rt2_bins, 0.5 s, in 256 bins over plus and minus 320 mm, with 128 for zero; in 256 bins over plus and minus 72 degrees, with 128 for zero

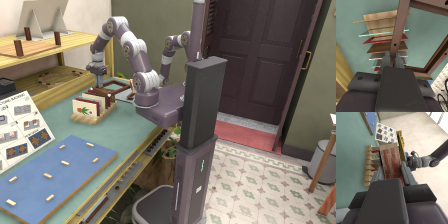R 379 -11 181, 10 99 -1, -1 1 100, 50. L 510 172 188, 0 0 -100, -98 -19 0, 15. Base. Camera -788 947 786, 60 -65 -46, -71 -70 6

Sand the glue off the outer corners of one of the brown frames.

0 122 132 128 128 128 128 144 128 128 128 128 128 128 254 128 128 128
